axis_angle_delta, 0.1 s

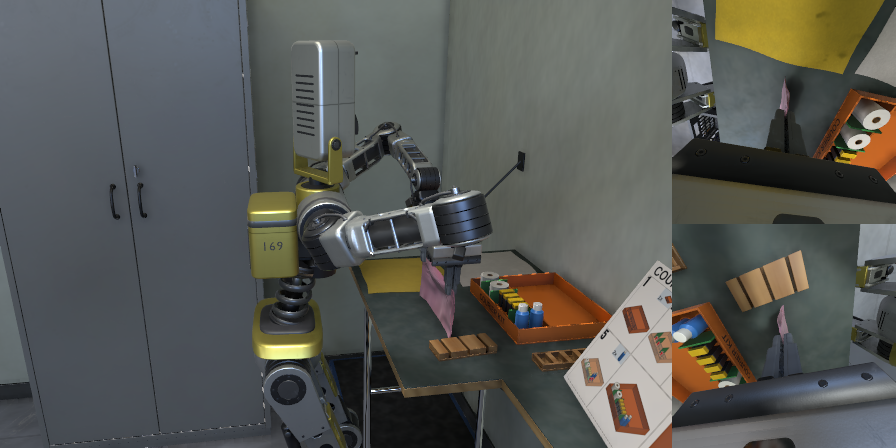R 335 -123 128, 0 9 -100, -100 -3 0, 2. L 328 88 126, 0 -9 -100, 100 3 0, 2. Base. Camera -30 -1273 674, 8 95 -31, 100 -9 -1

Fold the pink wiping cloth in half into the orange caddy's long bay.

right position: 0.4 -0.2 1.9; rotation: -0.22 0.46 0.86 0.2; gripper: 0.0
left position: 0.4 -0.1 1.8; rotation: 0.88 0.31 0.36 0.1; gripper: 0.0
base: 0.0 0.0 0.0
